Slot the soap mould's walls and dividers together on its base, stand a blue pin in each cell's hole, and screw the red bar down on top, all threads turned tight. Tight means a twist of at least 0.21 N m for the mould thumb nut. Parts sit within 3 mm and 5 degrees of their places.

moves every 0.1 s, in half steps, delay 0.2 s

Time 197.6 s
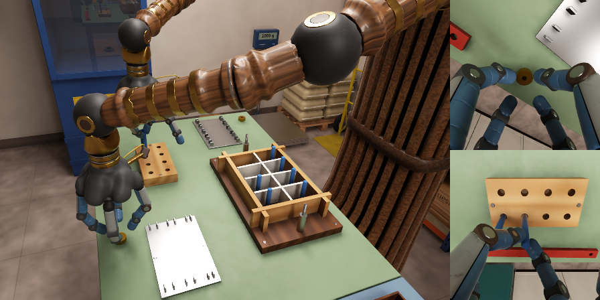C533 R444626467500600500459500409005t500488678i628500671m500512679r373500671e487529559 L444644386501600500597499523042t500530679i531500679m500469679r469500679e542536378

R569444474t500517489i493500504m500474482r508500504e494482498
R587462468t500520487i494500503m500470478e496494492
R595478465t500523484m500466474e497504485
R596490463t500526482m500462470e498510477
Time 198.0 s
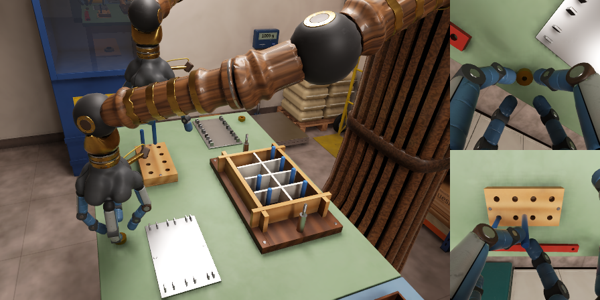C533 R455613463499600500459499409006t500487678i618500676m500512679r383500676e485523562 L444644386501600500597499523042t500530679i531500679m500469679r469500679e542536378

R598496464t500529479i499500500m500459466e499514473
R598498464t500530478m500457464e500516472
R599498466e500518466
R598496464e500516463
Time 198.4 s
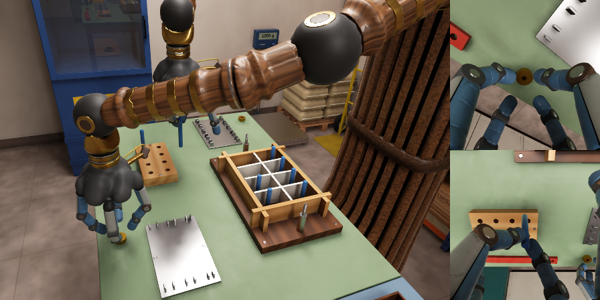C533 R475611456499600500459500409005t500488678i615500677m500512679r385500677e485524559 L444644386501600500597499523042t500530679i531500679m500469679r469500679e542536378

R596496466e501518459
R598498464e500518456
R598498464e501520452
R596498466e504520446
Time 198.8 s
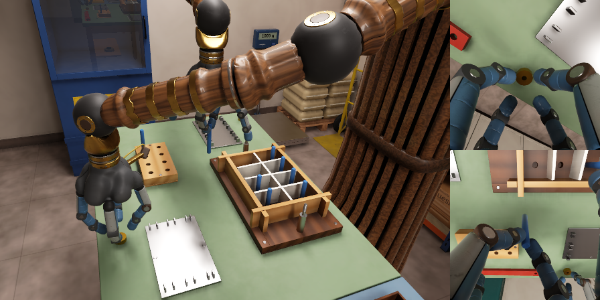C533 R496610448499600500459500409005t500488678i615500677m500512679r385500677e485527552 L444644386501600500597499523042t500530679i531500679m500469679r469500679e542536379

R596502466e507522445
R589512468e509526445
R562534479e512530461
R535552490
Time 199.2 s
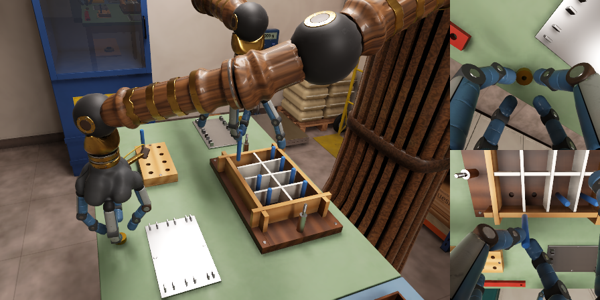C533 R517611440500600500459500409005t500488678i615500677m500512679r385500677e486532541 L444644386501600500597499523042t500530679i531500679m500469679r469500679e542536379

R513548497
R503534503
R502516501
Rt500525483i499500501m500463471r502500500
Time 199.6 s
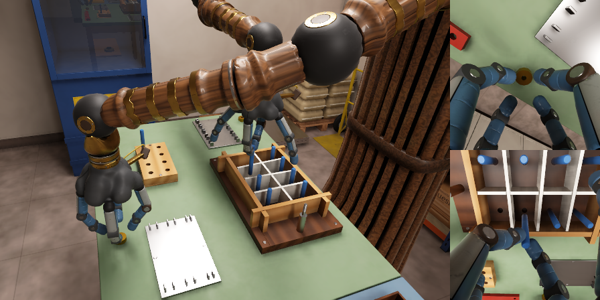C533 R524621438500600500459500409005t500488678i615500677m500512679r385500677e489538535 L444644386501600500597499523042t500530679i531500679m500469679r469500679e542536378

Rt500519487i495500502m500470478r505500502
Rt500514492m500478486r505500502
Rt500513492i498500501r501500501
Rt500514492i502500499r498500499
R500498503
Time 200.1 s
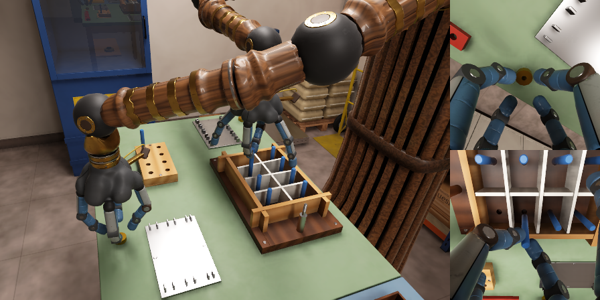C533 R524622438500600500459500409005t500487678i612500679m500512679r388500679e489540535 L444644386501600500597499523042t500530679i531500679m500469679r469500679e542536378

R502498504
R502500504i502500499m500479486r498500499
hold
hold
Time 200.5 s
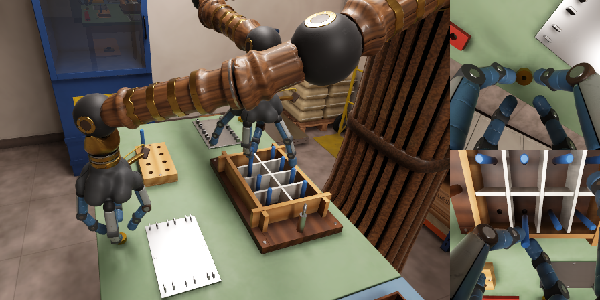C533 R524622438500600500459500409006t500487679i613500678m500512679r387500678e489539535 L444644386501600500597499523042t500530679i531500679m500469679r469500679e542536378

hold
R502512501
R503526500
R503528500
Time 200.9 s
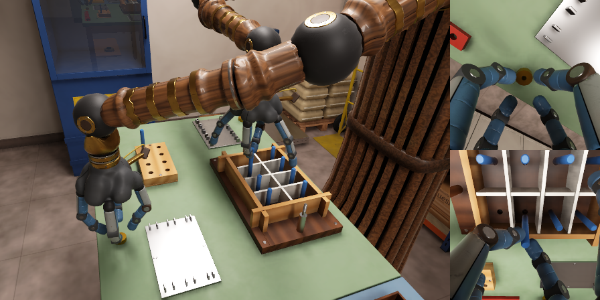C533 R523622438500600500459500409006t500487678i614500677m500512679r386500677e489540536 L444644386501600500597499523042t500530679i531500679m500469679r469500679e542536378

R502524501
R502518501e501502498
R502514501
R502510501
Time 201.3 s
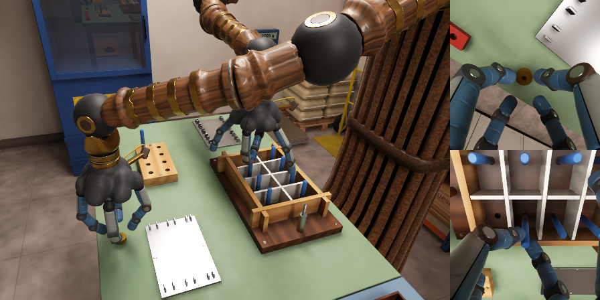C533 R523629438500600500459500409006t500487678i614500677m500512679r386500677e491542536 L444644386501600500597499523042t500530679i531500679m500469679r469500679e542536378

R503510503
R502506501
hold
hold
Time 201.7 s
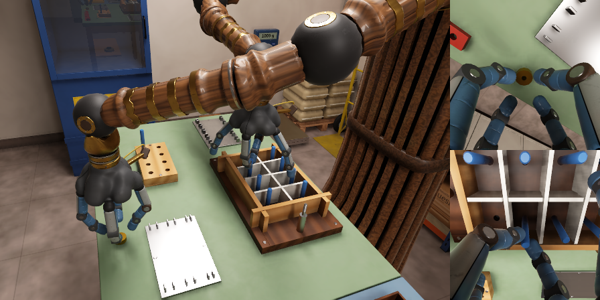C533 R523631438500600500459500409006t500487678i614500677m500512679r386500677e491543535 L444644386501600500597499523042t500530679i531500679m500469679r469500679e542536378

hold
R503504500
R502512501
R503514503
R503512503t500511493m500484490r499500500
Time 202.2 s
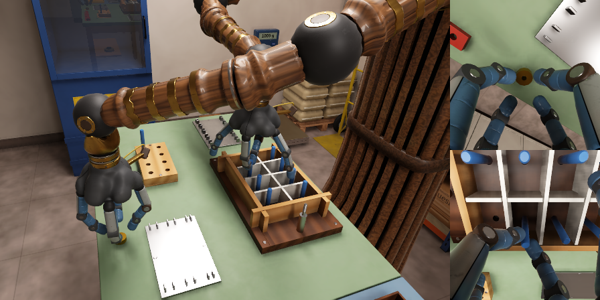C533 R523632438500600500459500409006t500487678i614500677m500512679r386500677e491543535 L444644386501600500597499523042t500530679i531500679m500469679r469500679e542536378

Rt500504498m500494497
Rt500499500m500501500r501500500
R502498501m500501500r501500500
Rt500498500m500501500
R502494501t500498499m500502499
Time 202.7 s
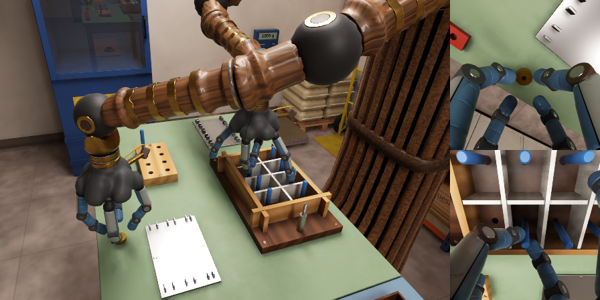C533 R523634438500600500459500409009t500486679i614500677m500514679r386500677e492545535 L444644386501600500597499523042t500530679i531500679m500469679r469500679e542536378

R503486500t500494499i506500497m500506499r494500497
R503474500t500493500i518500490m500507500r481500490
R502466501t500495501i521500489r481500490
R502462501i517500489r478500486
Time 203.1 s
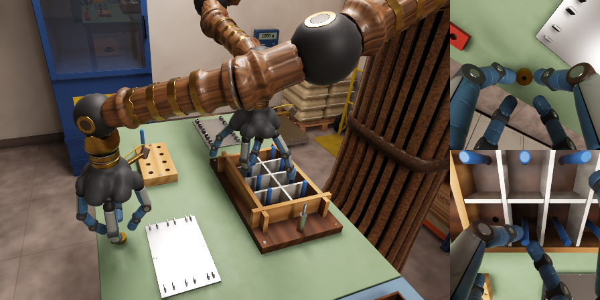C533 R524632438500600500459500409016t500481678i617500676m500517678r383500676e492544536 L444644386501600500597499523042t500530679i531500679m500469679r469500679e542536378

R500462503i514500490r485500489e488478498
R489460507i506500495r489500491
R476458514i511500491r494500495
R450468526
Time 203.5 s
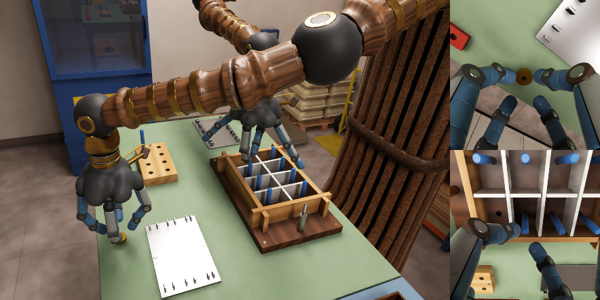C533 R523624439500600500459500409025t500478679i637500665m500522679r359500661e490541536 L444644386501600500597499523042t500530679i531500679m500469679r469500679e542536378

R428482536i505500496r498500499
R412490543i503500497e492472556
R409496546e493472555
R409498546e496478551
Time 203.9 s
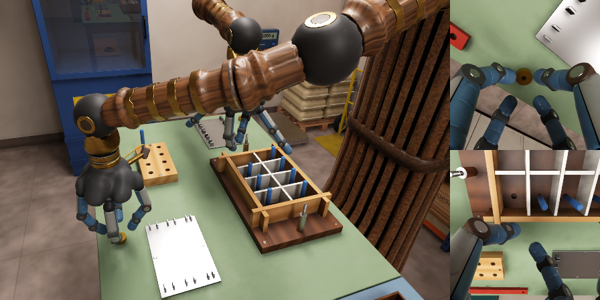C533 R510618444500600500459500409025t500478679i645500659m500522679r354500657e487535544 L444644386501600500597499523042t500530679i531500679m500469679r469500679e542536378

R410498545e499480548
R409496544e499480541
R410496545e500482537
R410498545e500482531
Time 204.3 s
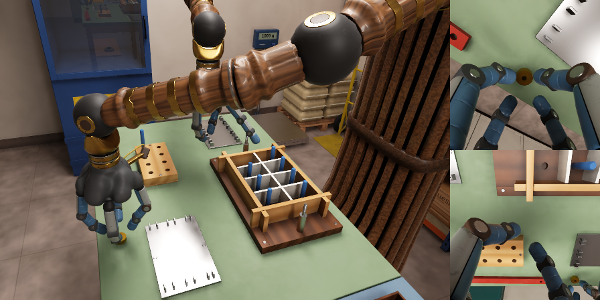C533 R490618454500600500459500409025t500478679i646500658m500522679r354500658e487530556 L444644386501600500597499523042t500530679i531500679m500469679r469500679e542536378

R410498545
R409496544
R409496544
R410498545
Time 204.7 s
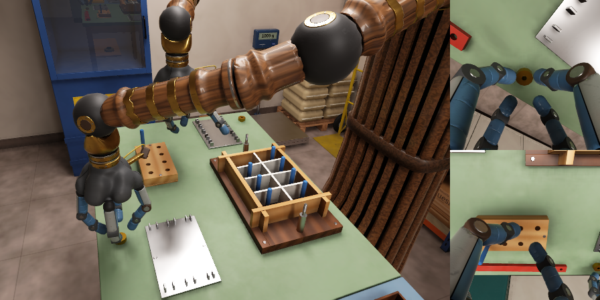C533 R469618464500600500459500409025t500478679i646500657m500522679r354500658e487526564 L444644386501600500597499523042t500530679i531500679m500469679r469500679e542536378

R412498543e498488506
R420504540e495490496
R429514535e498500490
R455524522e500512487
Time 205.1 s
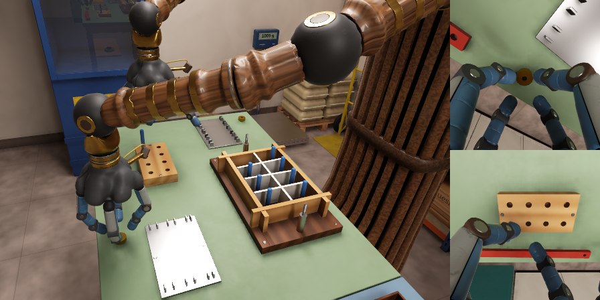C533 R448618474501600500459500409025t500478679i646500657m500522679r354500658e487523568 L444644386501600500597499523042t500530679i531500679m500469679r469500679e542536378

R478528510e500516484
R496520502
hold
hold
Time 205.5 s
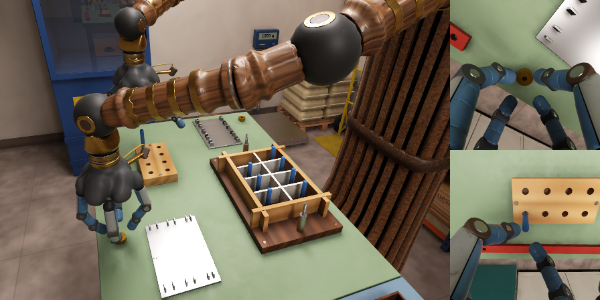C533 R439623479501600500459500409025t500478679i646500657m500522679r354500658e487524568 L444644386501600500597499523042t500530679i531500679m500469679r469500679e542536378

hold
R503498500
hold
hold
R504498498
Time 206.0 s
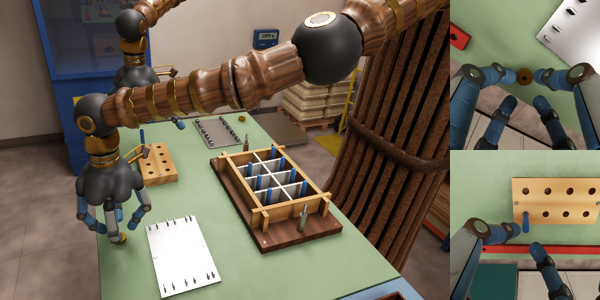C533 R439624478500600500459500409025t500478679i646500657m500522679r354500658e487525568 L444644386501600500597499523042t500530679i531500679m500469679r469500679e542536378

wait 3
R503510497
R503524497
R503532497
R503530500500500500500
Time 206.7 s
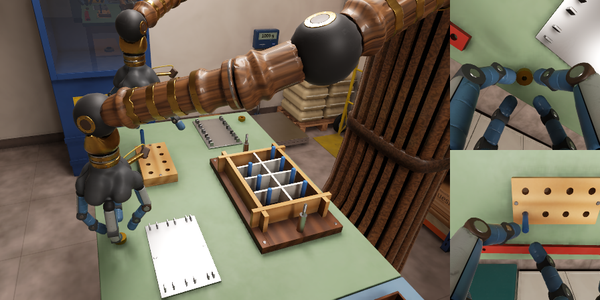C533 R439625478500600500459500409025t500478679i646500657m500522679r354500658e487525567 L444644386501600500597499523042t500530679i531500679m500469679r469500679e542536378

R503524500
R503518500t500503500m500497500
R502510501t500506500m500495500
R503504500m500494500
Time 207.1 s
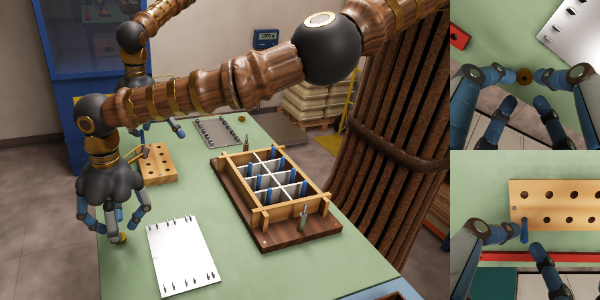C533 R440632478501600500459500409025t500478679i646500657m500522679r354500658e488530565 L444644386501600500597499523042t500530679i531500679m500469679r469500679e542536378

Rt500506500m500494500
Rt500506500m500494500
R503498500t500506500m500494500
Rt500502499m500497499
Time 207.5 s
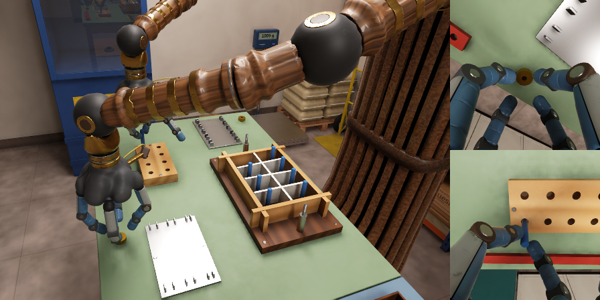C533 R439634478500600500459500409013t500484679i646500657m500517679r354500658e489531565 L444644386501600500597499523042t500530679i531500679m500469679r469500679e542536378

Rt500512492i497500503m500481488r502500502
Rt500523483i493500506m500465473r505500505
Rt500531476m500456462r509500508
R503494500i492500506r509500507
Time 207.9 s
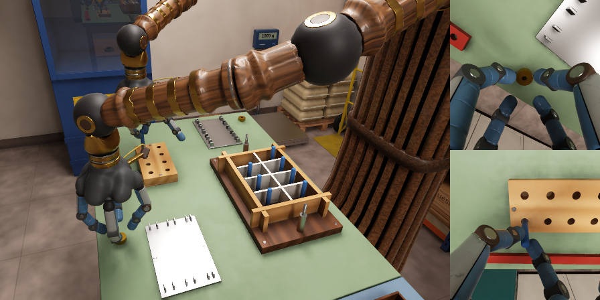C533 R439634478500600500459500409008t500487679i646500658m500514680r354500658e489531565 L444644386501600500597499523042t500530679i531500679m500469679r469500679e542536378

R503486500i492500506r508500506
R503478500t500528480i492500506m500459466r508500506e494486492
R503470500t500522485i492500505m500466474r508500505
R503456500t500517490i492500505m500473482r508500505
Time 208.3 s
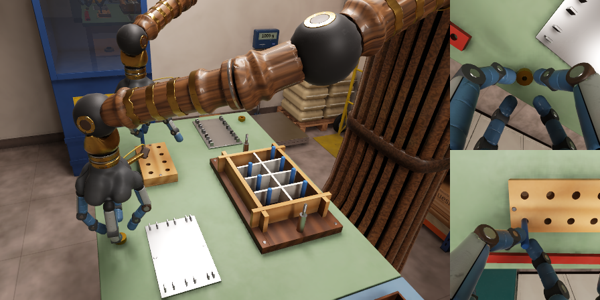C533 R439633478500600500459500409005t500489678i637500665m500513679r364500666e489530565 L444644386501600500597499523042t500530679i531500679m500469679r469500679e542536378

R508442496t500513492i492500505m500478486r507500505
R528428492t500514492i492500505r508500504e489468504
R551426483t500516490i491500505m500476484r505500503e491466508
R577442473i494500503r501500500e495478506
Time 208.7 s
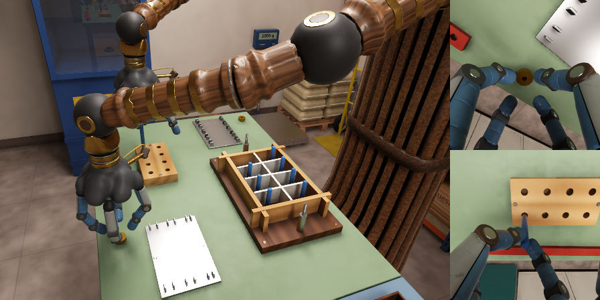C533 R440624478500600500459500409006t500488679i627500672m500513679r373500672e488525568 L444644386501600500597499523042t500530679i531500679m500469679r469500679e542536378

R595462467t500520487m500472480r502500501e497492497
R604480467t500523485i498500501m500468476r502500500e498502490
R605492465t500525482i498500501m500464472r503500501
R606498464t500528480m500460468r503500501
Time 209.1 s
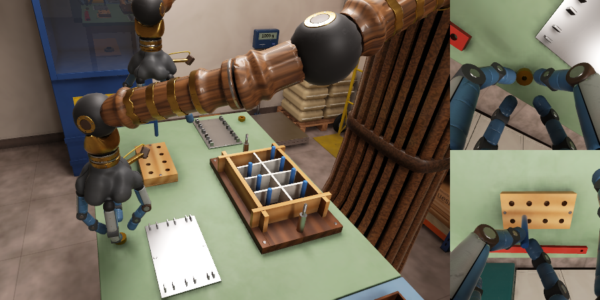C533 R455611473499600500459499409006t500488679i619500676m500513679r378500675e487520571 L444644386501600500597499523042t500530679i531500679m500469679r469500679e542536378

R606500464t500530477m500457463r504500502
R605500465i499500500e497518469
R605500465e495516465
R605498465i499500500e497520461
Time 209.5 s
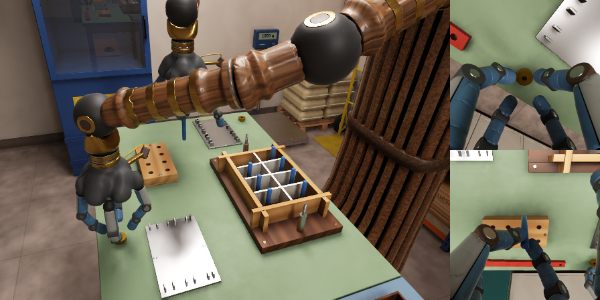C533 R477610465499600500459500409005t500488678i617500677m500513679r382500676e487523568 L444644386501600500597499523042t500530679i531500679m500469679r469500679e542536378

R606500466e499524455
R606504466e500526450
R601512467e502530447
R580530473e506536455
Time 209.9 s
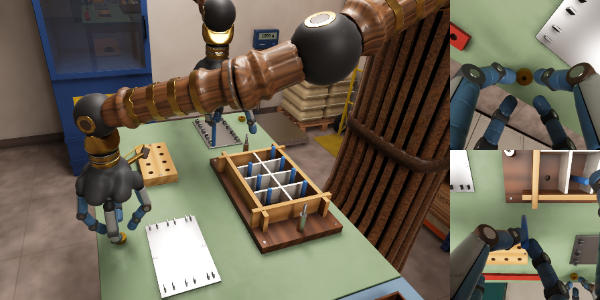C533 R500610458500600500459500409005t500489678i616500677m500513679r384500677e486527560 L444644386501600500597499523042t500530679i531500679m500469679r469500679e542536378

R554546482e510536469
R529546493t500527480i499500500m500459466r501500500e510530485
R511536499t500522485i498500501m500466474r502500501
R502520501t500522486m500466475
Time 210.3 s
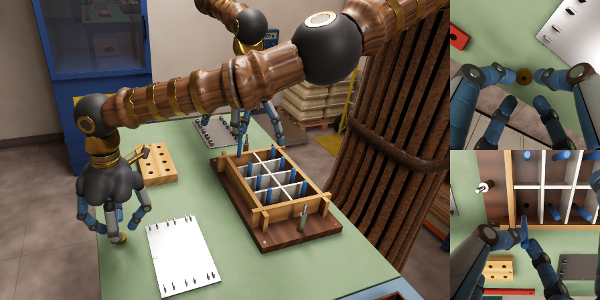C533 R517617452500600500459500409005t500489678i616500677m500513679r384500677e487534551 L444644386501600500597499523042t500530679i531500679m500469679r469500679e542536379

R502504501t500516490i497500501m500474482r503500501
Rt500514492i498500501m500478486r502500500
Ri500500499r500500499
R503500500i502500499r498500499
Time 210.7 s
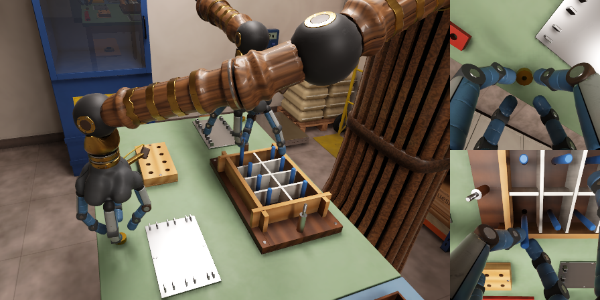C533 R518622452500600500459500409005t500488678i614500678m500513679r386500678e488537550 L444644386501600500597499523042t500530679i531500679m500469679r469500679e542536378

R503512500
R501524498
R501528498
R502524501
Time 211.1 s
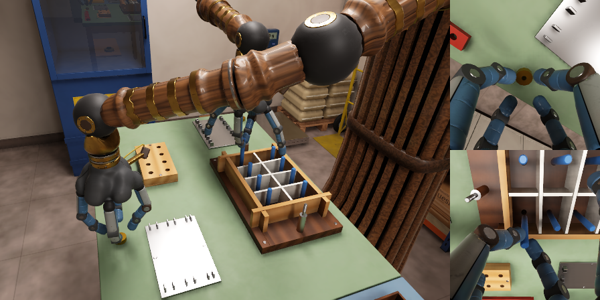C533 R519623452500600500459500409006t500487679i614500677m500513679r386500677e489537550 L444644386501600500597499523042t500530679i531500679m500469679r469500679e542536378

R503518503
R503514500
R503512500
R502510501
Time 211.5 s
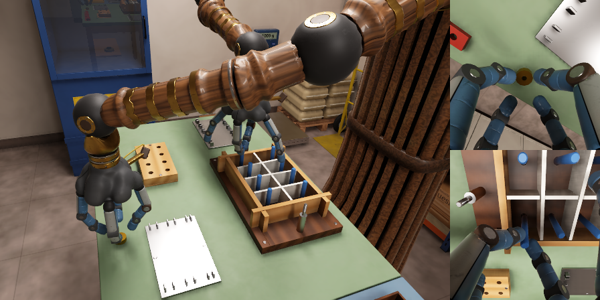C533 R518629452500600500459500409006t500487679i615500677m500513679r386500677e490540550 L444644386501600500597499523042t500530679i531500679m500469679r469500679e542536378

R502508501t500516490i501500500m500476484r499500500
Rt500519487m500472480
Rt500522485m500468476
Rt500525483m500464472
